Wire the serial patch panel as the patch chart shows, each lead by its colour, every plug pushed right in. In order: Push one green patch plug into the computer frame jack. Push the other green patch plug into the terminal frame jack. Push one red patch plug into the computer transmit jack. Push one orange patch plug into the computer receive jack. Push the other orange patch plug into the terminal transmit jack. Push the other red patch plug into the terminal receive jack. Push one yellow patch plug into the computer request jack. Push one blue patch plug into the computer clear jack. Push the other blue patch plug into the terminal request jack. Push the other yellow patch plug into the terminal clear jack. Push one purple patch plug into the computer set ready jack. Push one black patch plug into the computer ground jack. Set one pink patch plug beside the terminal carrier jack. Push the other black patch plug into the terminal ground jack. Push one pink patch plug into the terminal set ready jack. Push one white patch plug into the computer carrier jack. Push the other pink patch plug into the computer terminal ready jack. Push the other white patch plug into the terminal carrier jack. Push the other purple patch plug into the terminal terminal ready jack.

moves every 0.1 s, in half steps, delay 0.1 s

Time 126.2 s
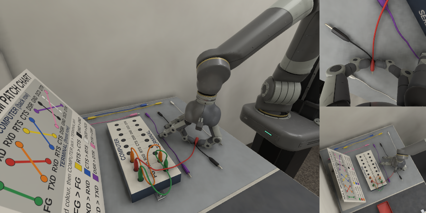C527 R534598365495600503408495539011t500482658i530625657m500516660r470625657e618476382

Rt500503500m500495500
Rt500503500m500494500
Rt500499500m500498499
Rt500502499i500498502m500494497r500498501
Rt500503498i500494505m500493496r500496504
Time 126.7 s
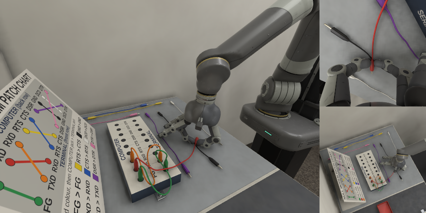C527 R534598366495600503408494539006t500483658i530625657m500513661r470625657e618476382

Ri500493506r500495504
Rm500494497r500492506
Ri500494504
Ri500495503r500493505
Ri500495503r500495504
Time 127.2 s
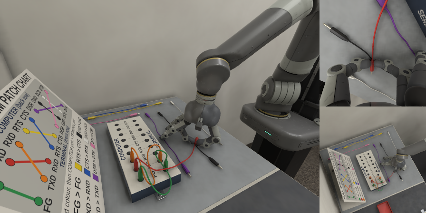C527 R534598366495600503408494539005t500484657i530616664m500513660r470616664e618476382

Ri500496503r500496503
Rr500497502
hold
hold
R501492498
R501482498498502499500
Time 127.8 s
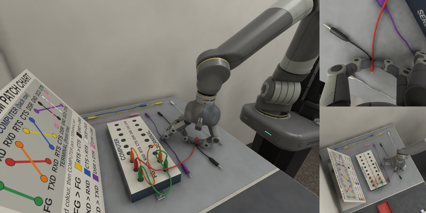C527 R534598366495600503408494539005t500484657i530613666m500513660r470611667e618476382

R500474500500514500500i500497502
R497470500500524500500t500503499i500495503m500495498r500496503
R494470495500534500500i500494504m500496498r500493504
R492470494500540500500i500493504m500495498r500492505
R489470492500546500500t500504498i500492504m500494496r500492504
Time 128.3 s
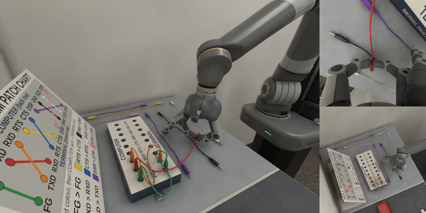C527 R533592365495600503414494551003t500484657i530609669m500511660r470609669e620475384

R487470491500550500500i500494503m500493496r500492504
R484474488500552500500t500505497i500493503m500492495r500493503e502516460
R483476490500554500500i500494503m500491495r500495503
R481478489501552498500r500497502
R481480489500552500500t500506497r500498501
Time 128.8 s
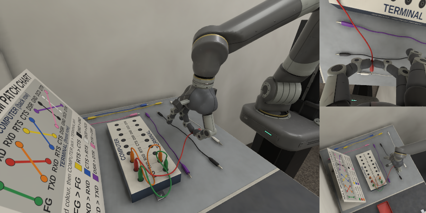C527 R530584363497600505447494585003t500485657i530599674m500511660r470597675e621478376

R479482487500554500500
R481484486502552501500
R479486487501550506500
R479484487501550513500
R479484487503548520500
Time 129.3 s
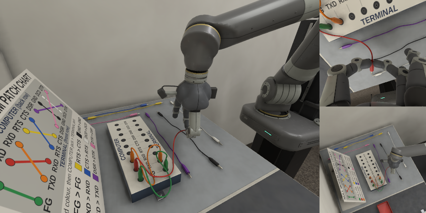C527 R524579359499600507501493600002t500485658i530595676m500511660r470595676e620485365

R479486485505546524500
R479488485508546526500
R478488486512544528500
R476490485515540531500
R476490482519538531500
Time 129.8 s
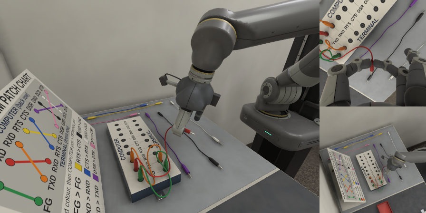C527 R517574355481597517547494588002t500485658i530595676m500511660r470595676e628495351

R473490483524534532500
R470492483528528533500
R467492481533516536500
R464494479536504539500
R460498476538498540500
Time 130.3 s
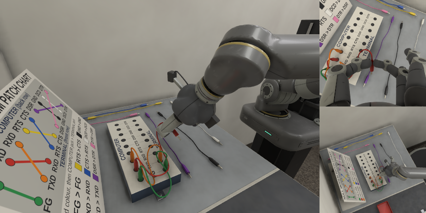C527 R509571351461580546572495569002t500485658i530595676m500511660r470595676e634520331

R458504479538498540500
R460514483536498536500
R464524489531498532500
R472532497522500524500
R482534507512500514500
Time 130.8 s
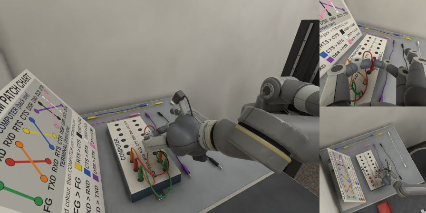C527 R497573346439542567573497569002t500485658i530595676m500511660r470595676e636554320

R492522507505498506500
hold
R500500500500500500500
hold
hold
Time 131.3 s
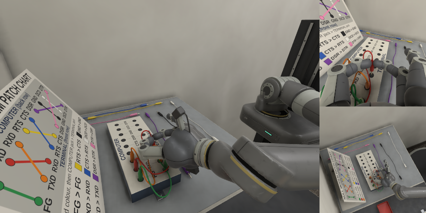C527 R495577347436534569573498569002t500485658i530595676m500511660r470595676e635564320

R500506503
R499512502
R499512502
R499508502
R502506501
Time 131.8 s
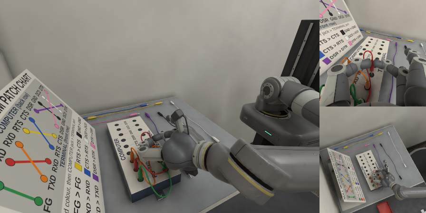C527 R495579347436534569573497569002t500485658i530595676m500511660r470595676e635565319

R501506498
R502504497
R505502496
R508502496
R508502493
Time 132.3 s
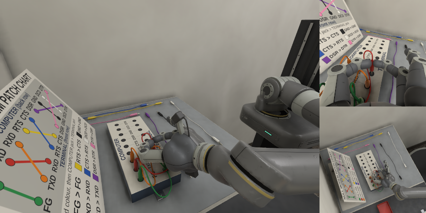C527 R495580347436534569573498569002t500485657i530595676m500511660r470595676e636565320

R508502493
R508502493
R508504493
R508504493
hold
